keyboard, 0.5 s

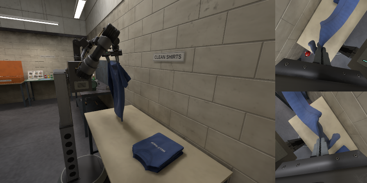R -200 19 1292, 7 93 36, 99 -11 11, 3. L -345 18 1551, 34 93 -12, -63 13 -77, 4. Base. Camera 722, 0 24 97, 100 -2 0

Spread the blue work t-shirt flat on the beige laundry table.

R> d88 r37 w50 j1 z2 L> d88 r37 w48 k1 j1 z2
